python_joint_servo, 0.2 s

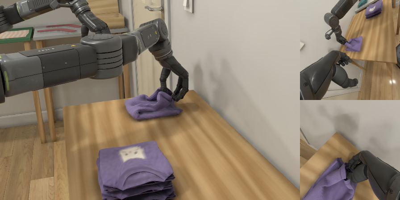R joints 98 -9 -89 37 70 -78 57, 656 58 43, -26 4 -96, 95 -16 -27, 16, tips 15 33 124, 21 64 127, 4 63 125, -13 64 123, -29 64 110. L joints 99 72 -73 99 112 -74 -32, 486 315 163, 0 0 -100, -50 86 0, 60, tips 15 -9 124, 21 -84 126, 4 -84 125, -12 -84 122, -27 -87 109. Torso joints 180. Base. Camera 147 -993 489, 36 86 -37, 91 -40 -5
right.servo_j([1.715, -0.153, -1.561, 0.650, 1.227, -1.354, 1.003])
right.gripper.move(0.016)
right.move_thumb(0.015, 0.033, 0.124)
right.move_index(0.021, 0.064, 0.127)
right.move_middle(0.004, 0.063, 0.125)
right.move_ring(-0.013, 0.064, 0.123)
right.move_little(-0.029, 0.064, 0.110)
left.servo_j([1.729, 1.253, -1.281, 1.732, 1.954, -1.296, -0.557])
left.gripper.move(0.060)
left.move_thumb(0.015, -0.009, 0.124)
left.move_index(0.021, -0.084, 0.126)
left.move_middle(0.004, -0.084, 0.125)
left.move_ring(-0.012, -0.084, 0.122)
left.move_little(-0.027, -0.087, 0.109)
torso.move(0.180)
base.move(0.000, 0.000, 0.000)

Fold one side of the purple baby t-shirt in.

right.servo_j([1.716, -0.133, -1.577, 0.699, 1.188, -1.323, 1.047])
right.gripper.move(0.032)
right.move_thumb(0.014, 0.024, 0.124)
right.move_index(0.021, 0.070, 0.125)
right.move_middle(0.004, 0.069, 0.125)
right.move_ring(-0.012, 0.070, 0.121)
right.move_little(-0.028, 0.071, 0.109)
left.move_ring(-0.012, -0.085, 0.122)
left.move_little(-0.028, -0.087, 0.109)
